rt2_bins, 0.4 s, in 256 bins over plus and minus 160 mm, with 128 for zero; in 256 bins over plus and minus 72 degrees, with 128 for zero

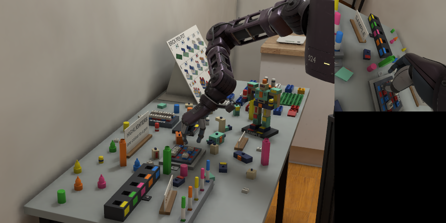R 396 -226 880, -1 -8 -100, 99 -12 0, 17, tips 13 19 105, 13 60 105, 6 37 62, -8 34 55, -18 33 50. Base. Camera 1092 1074 1519, -40 -85 -35, -91 42 1

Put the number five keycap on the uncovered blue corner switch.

0 114 166 151 123 128 183 202 128 128 128 128 128 128 128 128 128 128 128 128 128 128 128 128 128 128
